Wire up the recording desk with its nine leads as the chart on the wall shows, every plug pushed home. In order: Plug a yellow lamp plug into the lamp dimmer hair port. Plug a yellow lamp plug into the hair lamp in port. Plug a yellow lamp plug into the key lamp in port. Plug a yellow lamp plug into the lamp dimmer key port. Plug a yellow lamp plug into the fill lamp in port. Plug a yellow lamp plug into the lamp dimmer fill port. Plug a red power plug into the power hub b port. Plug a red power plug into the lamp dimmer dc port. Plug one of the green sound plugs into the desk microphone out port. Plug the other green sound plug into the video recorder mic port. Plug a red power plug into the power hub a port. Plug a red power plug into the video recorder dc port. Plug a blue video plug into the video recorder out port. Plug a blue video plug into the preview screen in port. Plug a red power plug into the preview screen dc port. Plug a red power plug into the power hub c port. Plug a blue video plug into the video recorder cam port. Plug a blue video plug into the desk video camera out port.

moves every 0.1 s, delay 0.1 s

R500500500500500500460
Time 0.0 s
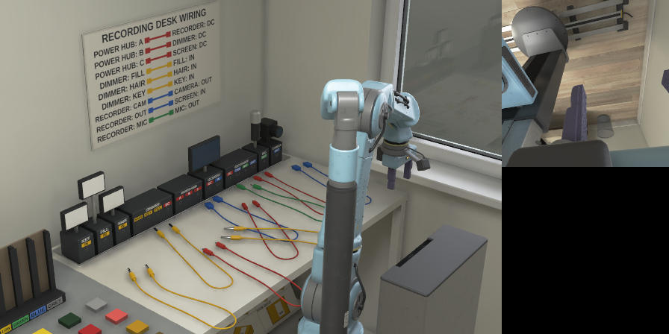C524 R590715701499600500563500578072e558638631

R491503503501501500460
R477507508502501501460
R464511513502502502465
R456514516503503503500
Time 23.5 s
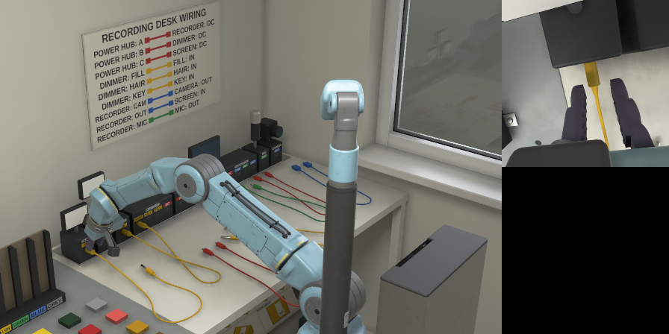C524 R393769715464589528563501577024e474690662

R543499482500507500500
R545500483500507500500
R546500484499507500500
R545500483499507499500
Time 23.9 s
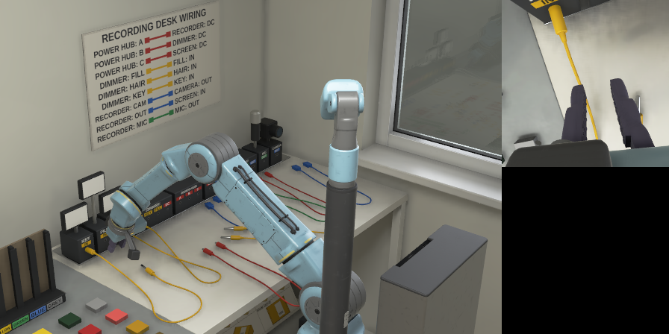C524 R411768709466589532571502571024e481674655

R542503484500507499500
R538507486500506499500
R529510489499505500500
R521510492500503500500
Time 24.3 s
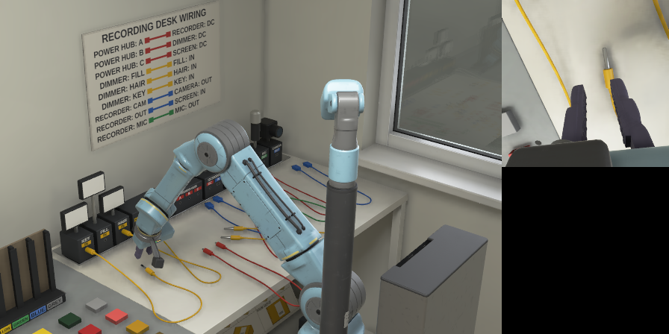C524 R429769702470589534578502563024e486665648

R510506496
hold
hold
hold
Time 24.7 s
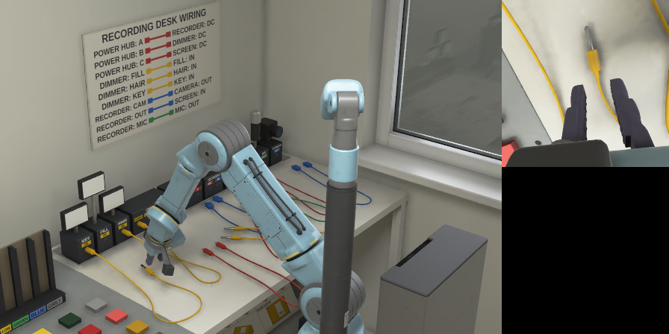C524 R435772700471589535579502561024e487663646

R497510505
R495520509500498499500
R495524510
R496520508500498500500
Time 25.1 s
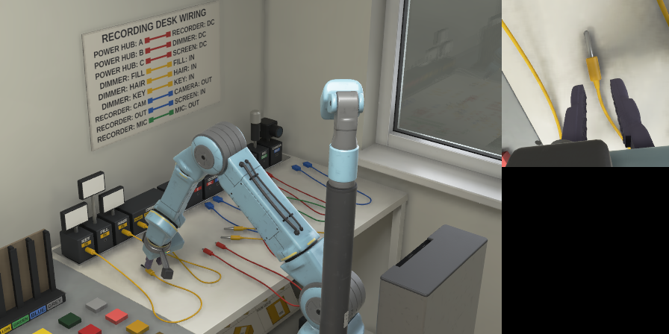C524 R433777703471589535578501562024e485667649

R497515507
R498511506
hold
R500501501
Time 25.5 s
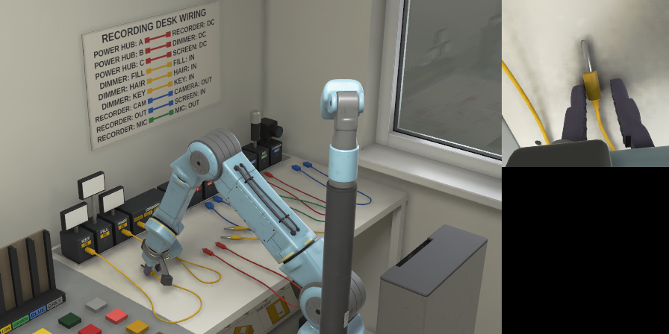C524 R432783705471589534577501563024e482672653

R500500500500500500476
hold
hold
hold
hold
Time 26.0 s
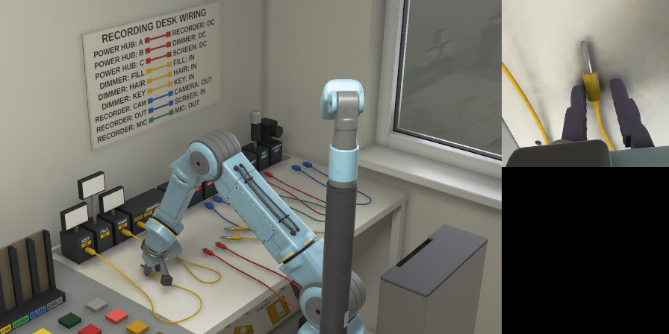C524 R432783705471589534577501563023e481673654

hold
hold
hold
hold
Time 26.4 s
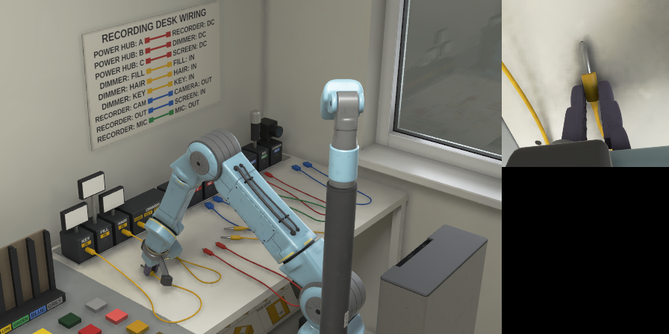C524 R432783705471589534577501563012e481673654

hold
R500485500
R500470502
R502465511500499500500
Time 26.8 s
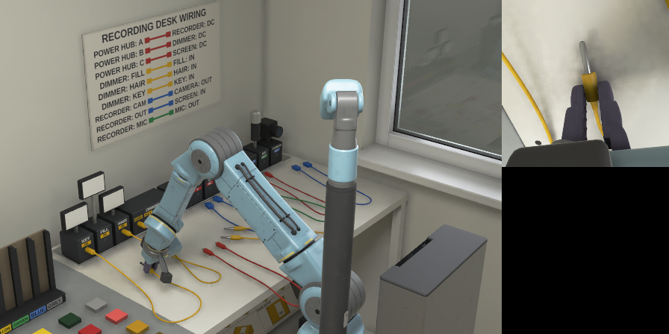C524 R432779706471589534577501563012e483671653

R503472522499497500500
R504484538499496500500
R506494550500495500500
R506501555500494500500
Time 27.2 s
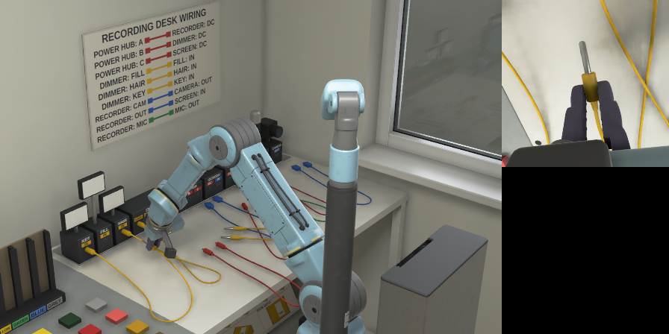C524 R433769718470589533574501567012e492667659

R507501557500494501500
R507500556500494501500
R506501554501494500500
R505503547501495500500
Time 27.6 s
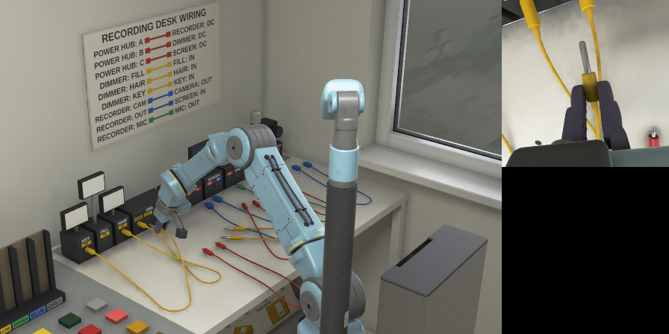C524 R436769742466589530568501574012e502678678

R503507538500495501500
R499513525
R496517514
R495511504
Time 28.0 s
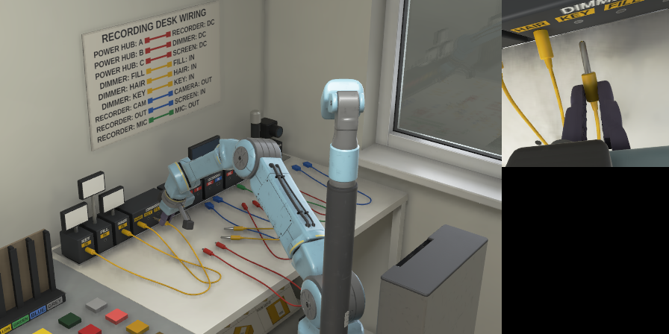C524 R436773757464589527563502577012e505691689

R499504501
hold
hold
hold
R495499503
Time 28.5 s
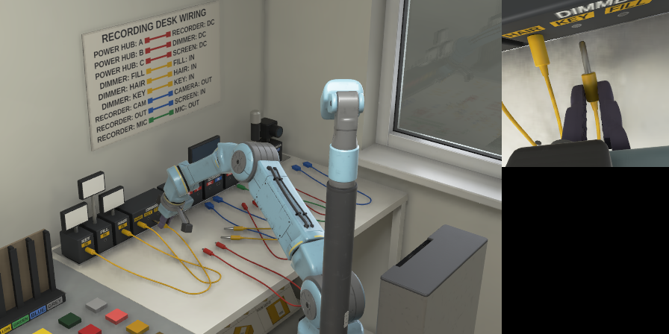C524 R436775758464589528564502577012e504694690

R491499505501500500500
R491500505
R494499505
R493499506
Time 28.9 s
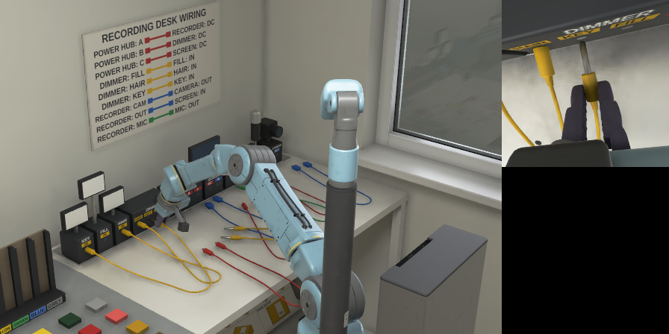C524 R433775759464589528564501577012e502696691

R491501507
R490500508
R490500509
R489500509
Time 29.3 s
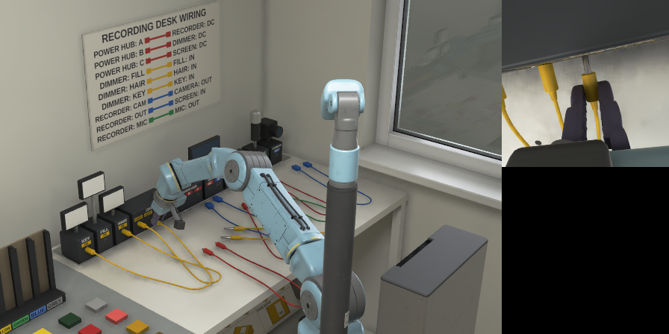C524 R430775762464589528564501577012e499701691

R488500510
hold
hold
hold
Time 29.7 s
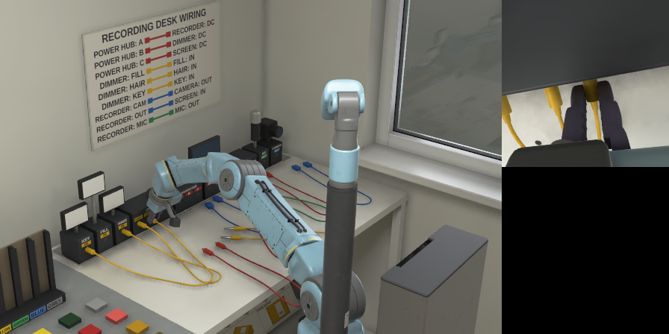C524 R427775764465589528564501577012e496706692

R498500502
R499500501501500501510
R500500500501500501508
hold
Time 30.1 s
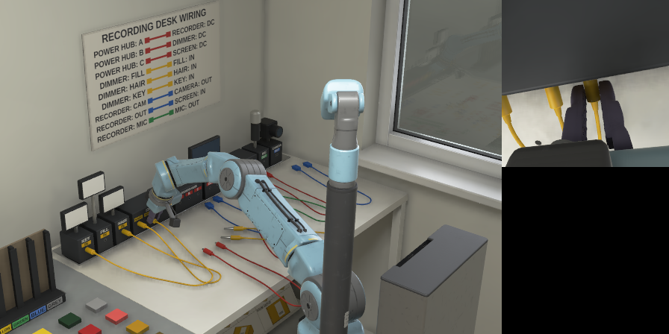C524 R426775764464589528564501577018e497706692

hold
hold
R501497498
R502492496500500500504
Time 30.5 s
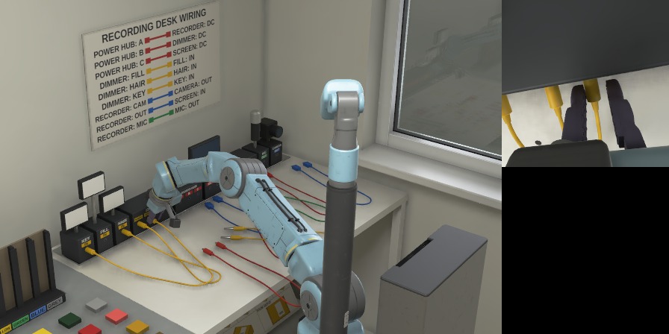C524 R427775764464589528564501577020e497705692

R507483493500499500500
R514479492500498500500
R528484492500493500500
R541494492499488500500
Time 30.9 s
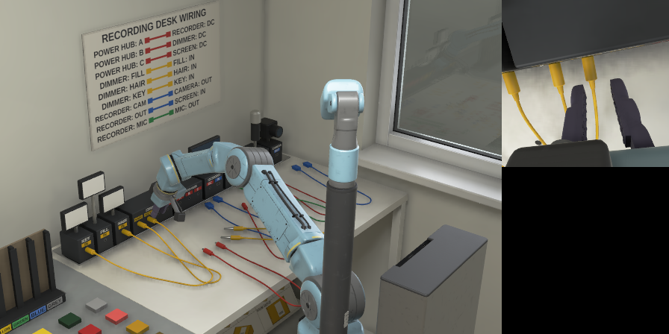C524 R431767761463589528562501579024e501697690

R549499493499485500500
R550499492500484500500
R551500492500484500500
R551500492499485500500
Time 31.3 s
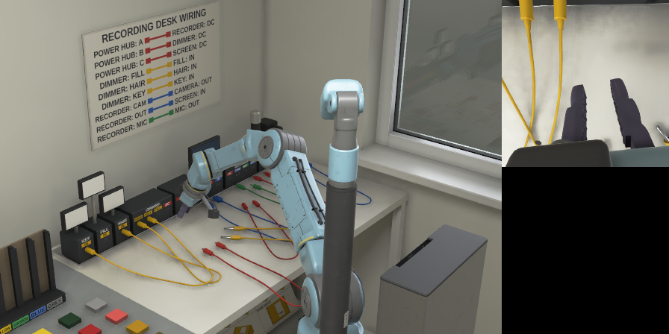C524 R452767758458589519543501590024e521687694

R551500492499485500500
R552501491499484500500e554499504
R551501492500484500500
R549502493500485500500
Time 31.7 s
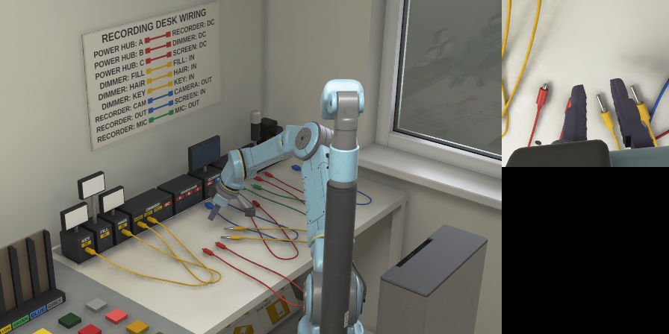C524 R475767755455589509521501598024e543684696

R541504493499487500500
R534507495499489500500
R526510496499492500500
R520511497500495500500
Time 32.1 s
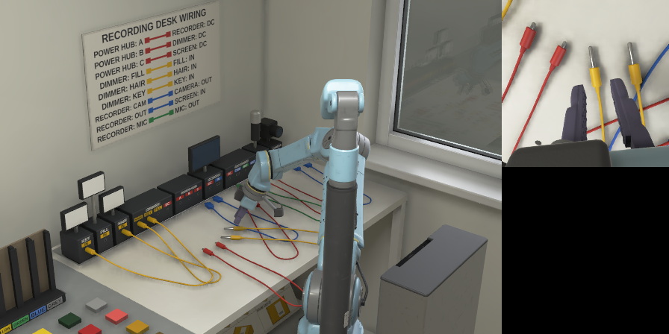C524 R492769752454589500502501600024e559686696

R511508498500497500500
R504503499
hold
hold
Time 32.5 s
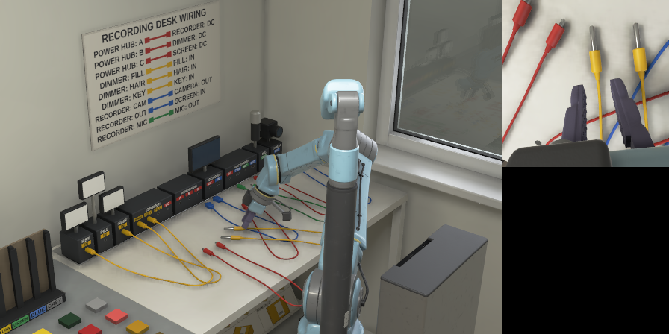C524 R496772751454589499499501600024e564688696

R495510502500502500500
R489519503500504500500
R488522502500504500500
R491519502500504500500
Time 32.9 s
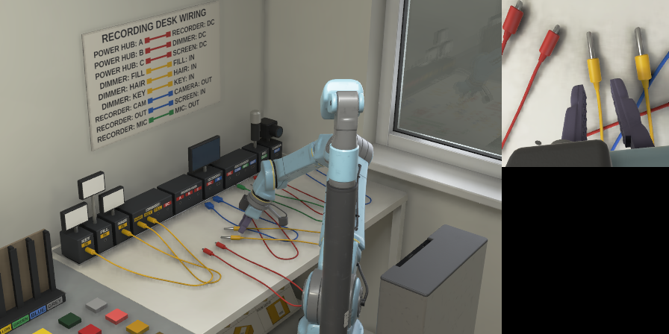C524 R493777752454589500502501600024e562690698

R493515502
R494511502
R497506501
hold
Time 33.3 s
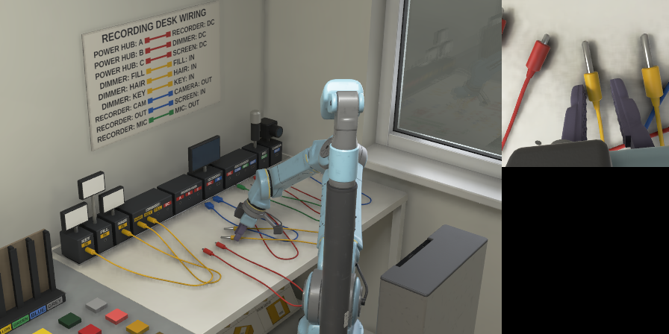C524 R490783753454589501505501600024e559694700

hold
R500500500500500500476
hold
hold
hold
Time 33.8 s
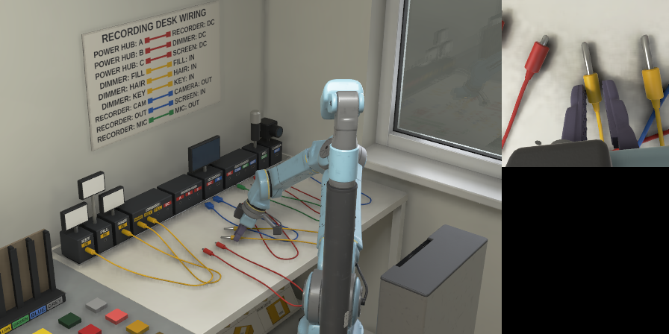C524 R490783753454589501505501600013e558694700

hold
hold
hold
hold
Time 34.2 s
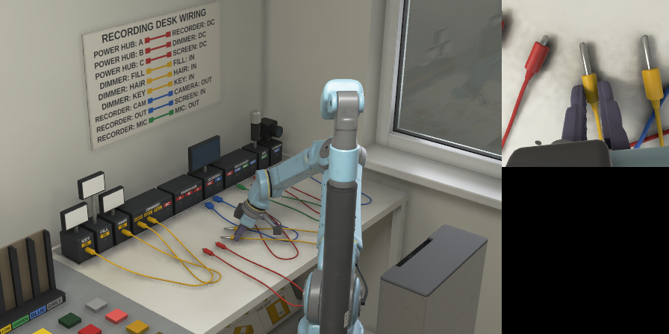C524 R490783753454589501505501600012e558694700

R500485500
R498470500
R491465497501502500500
R480471493500505500500
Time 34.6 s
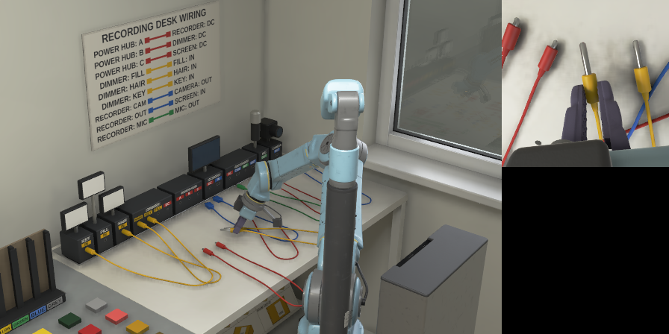C524 R489774753454589502506501600012e558690698

R465484488500508500500
R454495485500510499500
R447500482500511499500
R446499481500512500500
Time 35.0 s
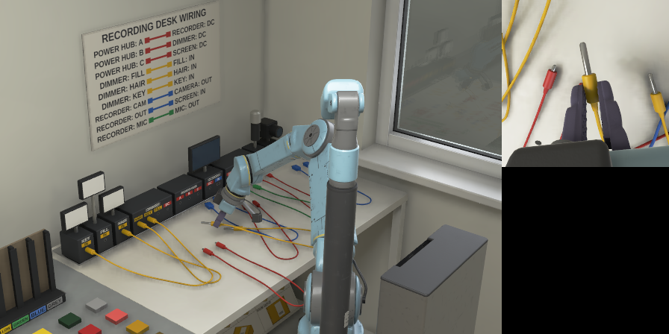C524 R473769747455589507518501598012e548682694

R448500481500512500500
R448500482500512500500
R446500482501512500500
R447499482501512500500
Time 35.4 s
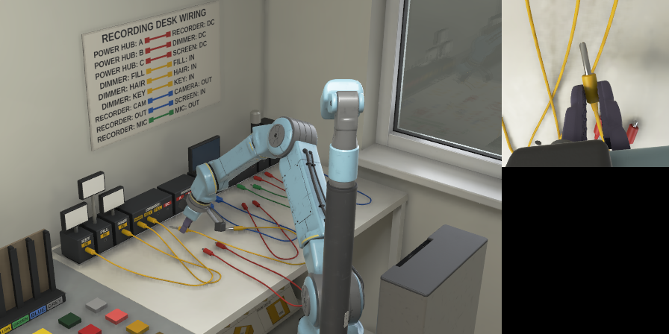C524 R450769739457589515536501593012e526678689

R447499481500512500500
R447500481500512500500
R447500481501512500500
R450500482501512499500
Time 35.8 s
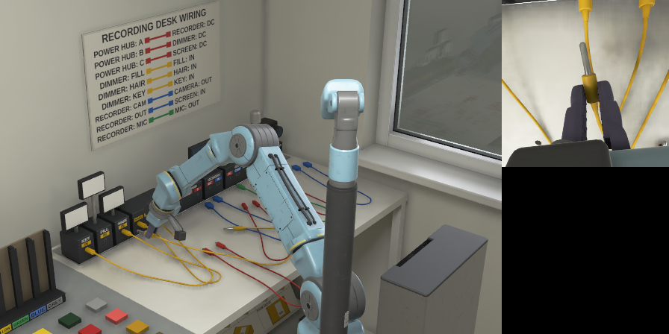C524 R427769730460589523552501585012e503677679

R458502486500510500500
R467506490500507500500
R480513498500504500500
R487517501
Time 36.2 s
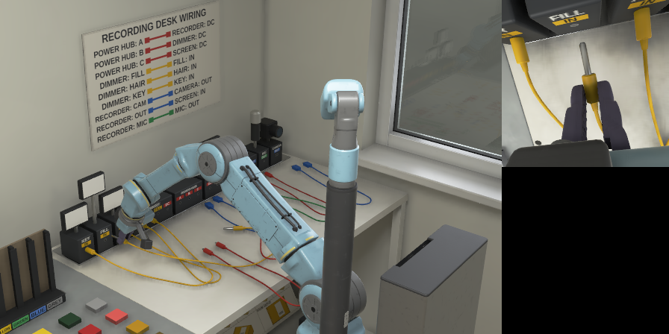C524 R410770725464589528563501578012e485682669

R495513502
hold
hold
hold
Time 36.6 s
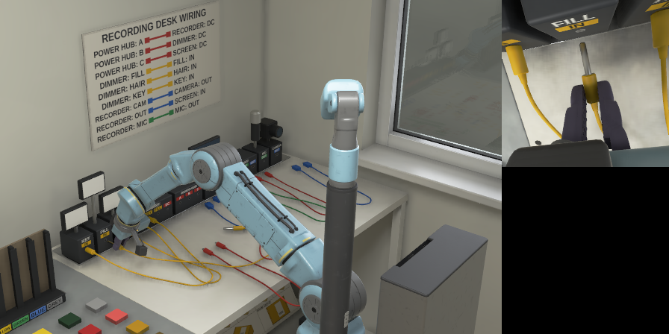C524 R408775725464589528563501577012e482687669

hold
R497500502
R494500505499501499500
R494500505
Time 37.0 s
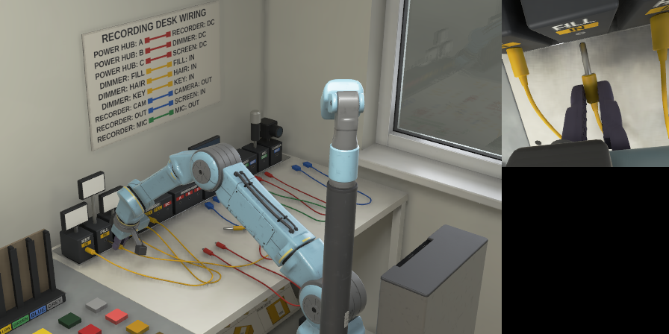C524 R407775726465589528563501577012e482687669

R495500504500500500500
R494500506
R491501508
R490500508
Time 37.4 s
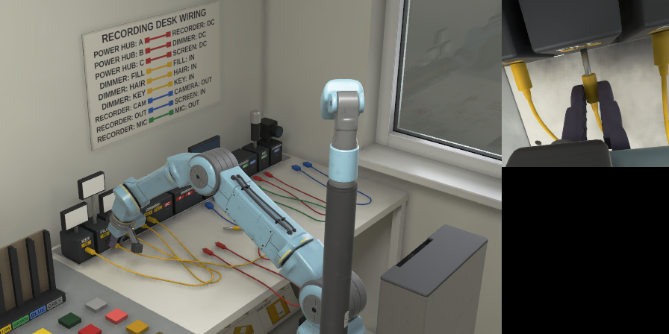C524 R405775728465590527564501577012e480691670

R490500508
R488500509
R488500510
hold
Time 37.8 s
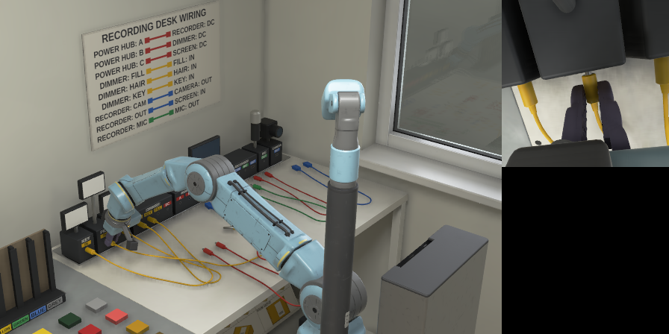C524 R401775731466590527564501577012e478696671

R495500504
hold
hold
hold
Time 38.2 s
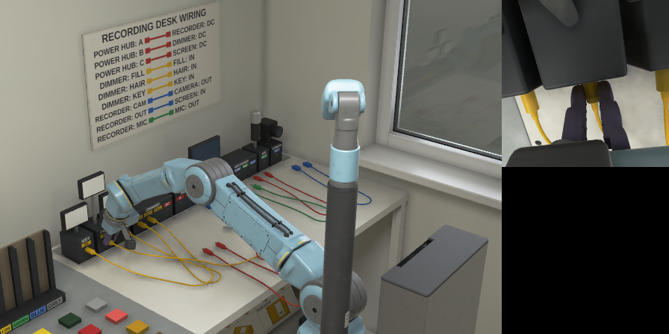C524 R400775731466590527564501577012e477698672

hold
R498500502
R500500500501500501510
R500500500501500501508
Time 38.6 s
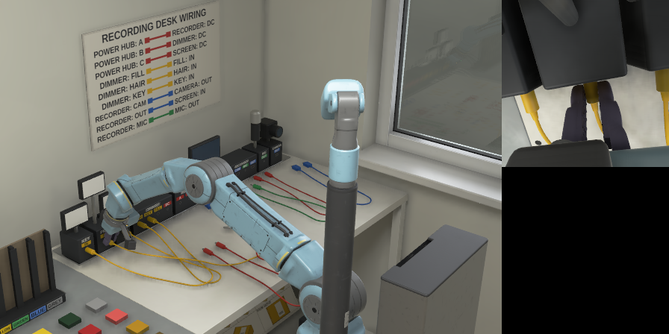C524 R400775731466590527564501577012e477698672

hold
hold
hold
R501497498
R502492496500500500504
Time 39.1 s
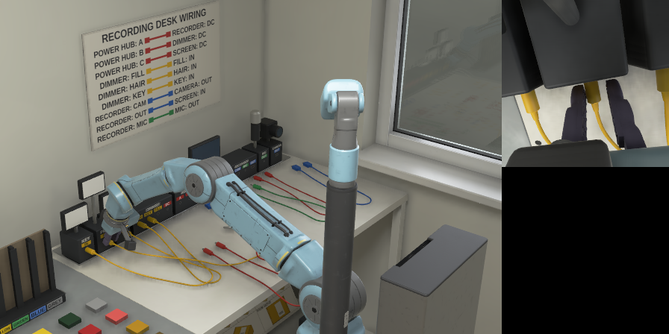C524 R400775731465590528564501577020e477697672

R507483494500499500500
R514478495500498500500
R528481504500495500500
R540490513500492500500
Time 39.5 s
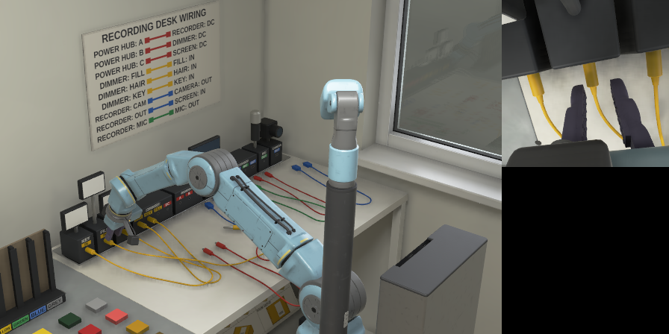C524 R404768729465589527563501578024e481690670

R547497519500490500500
R549499519500489501500
R548500518499490501500
R548500519499490500500e548497525
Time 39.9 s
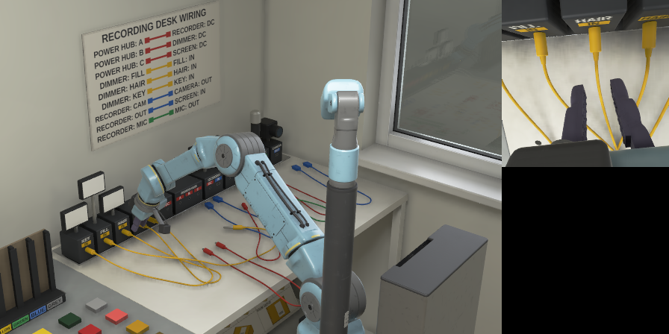C524 R422766737461589523551501586024e497682679

R547500519500489500500
R549501519500489501500
R549500518500490501500
R549500519500490500500
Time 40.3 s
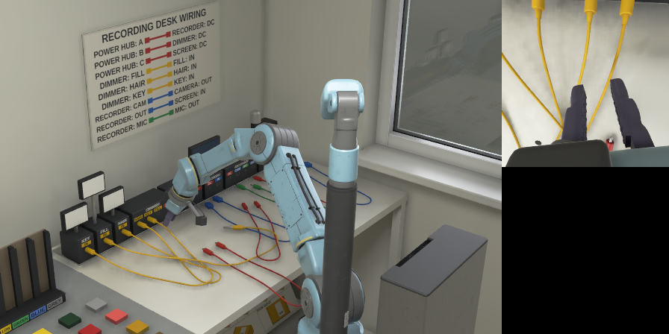C524 R443766745457589516537501593024e518681689

R548500519500489500500
R549500519500489501500
R549500519499490501500
R549501518499490500500
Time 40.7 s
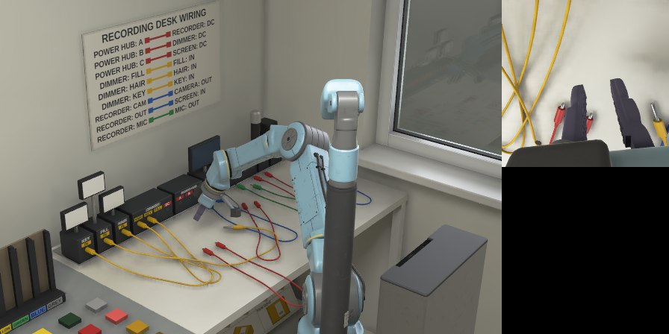C524 R464766753454588509522501598024e537684695

R548501518500489500500
R547501518500489501500
R541505515500491501500
R532510512500493500500
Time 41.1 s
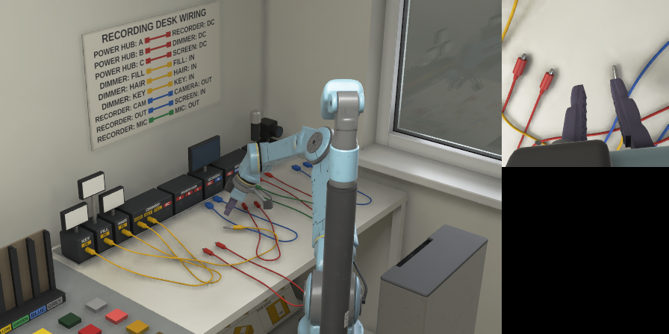C524 R485766762453588502506501600024e552690699

R524512509500495500500
R518513507500497500500
R510508504500498500500
R503503502
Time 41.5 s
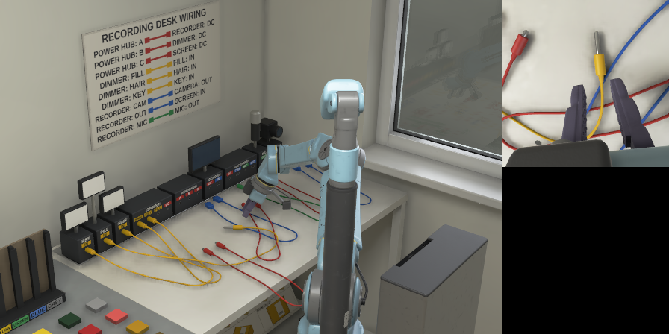C524 R497770766452588498498501600024e558696701

hold
hold
R490502503500504500494
R480506505500508500500
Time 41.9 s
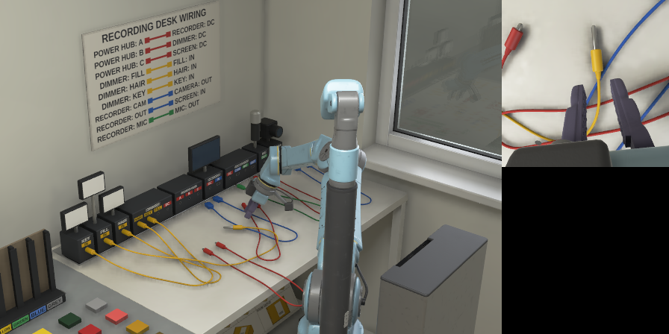C524 R497771767452588497497501600024e558697702

R478515504
R483523502501502499500
R490524501
R495519500
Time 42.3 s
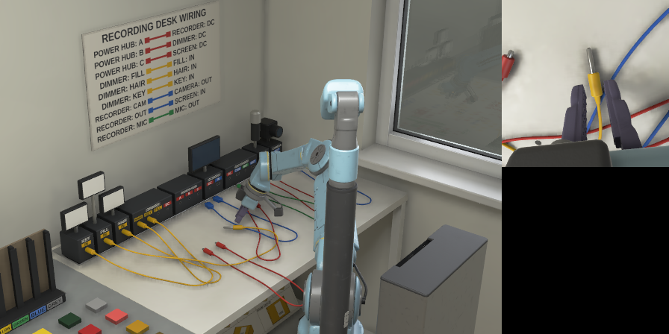C524 R490777768453588501504501600018e552700703

R505511501
R509504501
R508500500
hold
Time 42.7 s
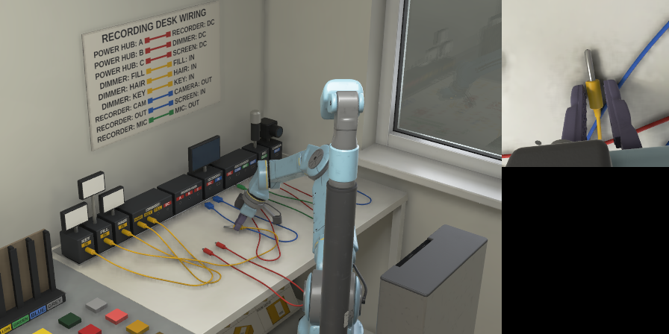C524 R490782769453588502504500600018e552703705

hold
hold
R501500501500501500482
R501500502499502500500
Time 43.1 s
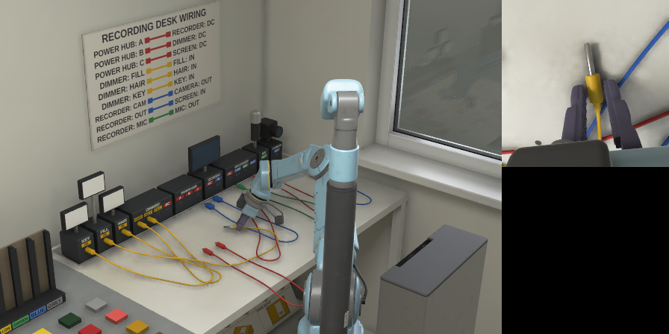C524 R491782769453588502504500600018e553703704

hold
R500500500
hold
hold
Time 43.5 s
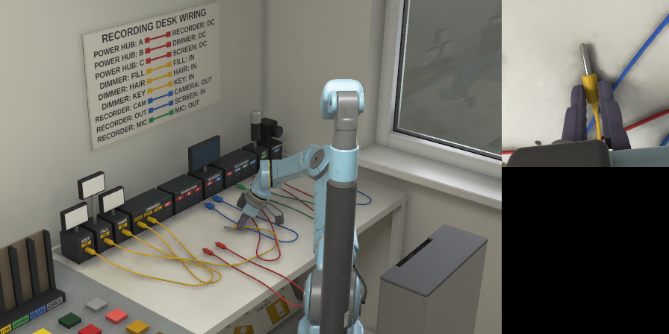C524 R491782769453588502506501600012e553703704

hold
hold
R500486500
R499472500
R494467500501502500500
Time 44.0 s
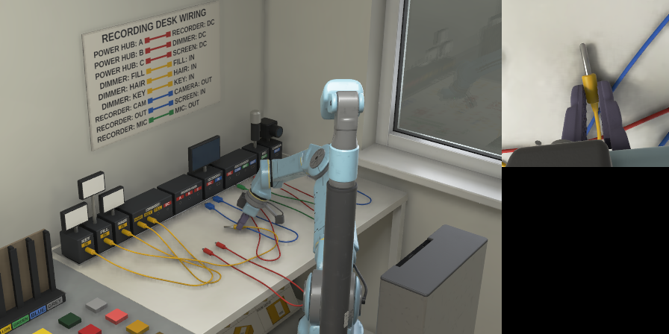C524 R491780769453588502506501600012e553702704

R486471499500505500500
R472481498500510500500
R459493497500515500500
R451500496500517500500
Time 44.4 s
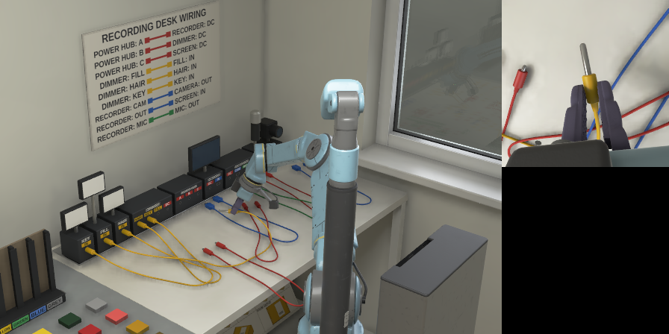C524 R485768768453588506514501599012e549694701

R451500495500518500500
R452499496501518500500
R452500497501518500500
R451500496500518500500
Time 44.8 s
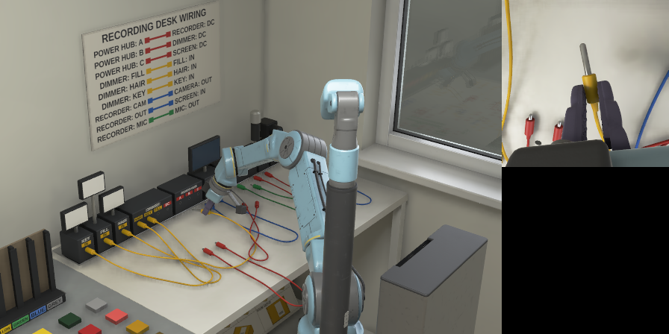C524 R464768766456588518539501592012e531690698

R454500496500517500500
R465503498501513500500
R476508500501509500500
R487513502
